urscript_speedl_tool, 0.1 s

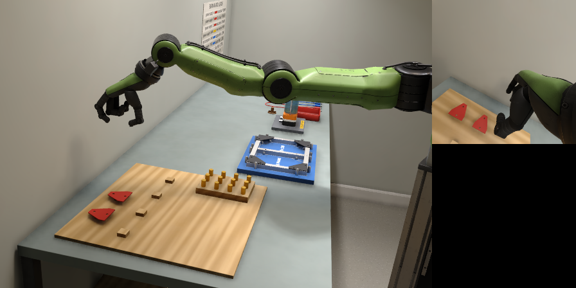R -216 376 1058, -3 99 -11, -97 0 25, 33, tips 16 14 109, 16 80 109, 6 44 74, -10 41 66. Base. Camera 592, 3 36 93, 100 -7 0

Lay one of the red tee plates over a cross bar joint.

speedl(in_tool([-0.013, -0.002, 0.104, 0.00, 0.00, 0.00]), a=5)
rq_move(168)
set_thumb([0.000, 0.000, 0.000])
set_index([0.000, 0.000, 0.000])
set_middle([0.000, 0.000, 0.000])
set_ring([0.000, 0.000, 0.000])
set_base([0.000, 0.000, 0.00])
